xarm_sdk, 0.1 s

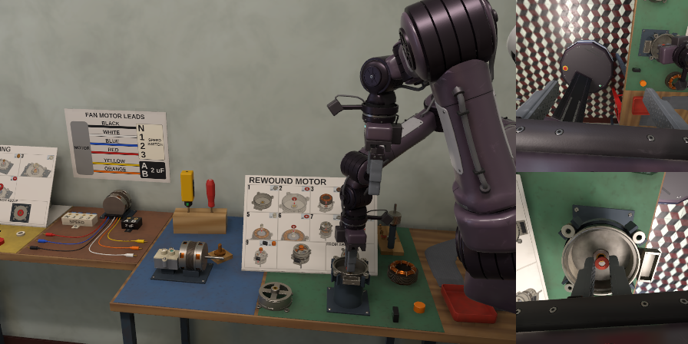R 458 -175 922, 0 0 -100, -60 80 0, 18. L 343 21 1263, 0 0 -100, 41 -91 0, 110. Base. Camera 20 895 1606, 54 -77 -35, -82 -57 0
right.set_servo_cartesian([457.5, -174.6, 921.6, 180.0, 0.2, -142.9])
right.set_gripper_position(138)
left.set_servo_cartesian([342.8, 21.0, 1262.7, -179.8, 0.0, 24.1])
left.set_gripper_position(850)
base.move(0.0, 0.0, 0.0)

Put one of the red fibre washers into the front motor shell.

right.set_servo_cartesian([459.2, -174.9, 920.7, 180.0, 0.2, -142.9])
right.set_gripper_position(117)
left.set_servo_cartesian([342.7, 21.2, 1262.7, -179.8, 0.0, 24.1])
base.move(0.1, 0.1, 0.0)
